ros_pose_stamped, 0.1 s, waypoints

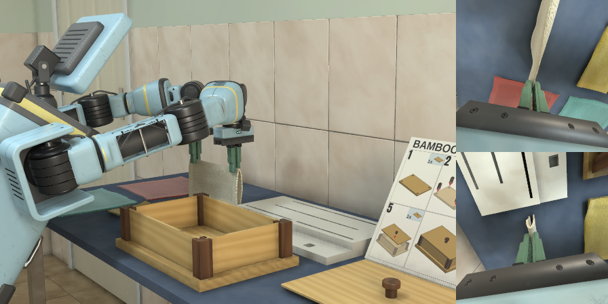R 663 -100 129, 0 -1 -100, -100 -4 0, 5. L 655 101 129, 1 0 -100, -100 -5 -1, 5. Base. Camera -416 -1653 503, 55 81 -17, 82 -57 -2
right_pose: {position: {x: 0.6634, y: -0.0997, z: 0.1293}, orientation: {x: 0.720, y: -0.694, z: 0.005, w: 0.003}}
right_gripper: {position: 0.0045}
left_pose: {position: {x: 0.6550, y: 0.1006, z: 0.1291}, orientation: {x: -0.724, y: 0.690, z: -0.001, w: 0.002}}
left_gripper: {position: 0.0045}
base: {forward: 0.0000, left: 0.0000, turn_left: 0.000}

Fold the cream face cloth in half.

right_pose: {position: {x: 0.6274, y: -0.1005, z: 0.1035}, orientation: {x: 0.723, y: -0.691, z: 0.001, w: 0.001}}
right_gripper: {position: 0.0000}
left_pose: {position: {x: 0.6213, y: 0.0995, z: 0.1030}, orientation: {x: -0.724, y: 0.690, z: -0.003, w: -0.002}}
left_gripper: {position: 0.0000}
base: {forward: 0.0005, left: -0.0004, turn_left: 0.000}
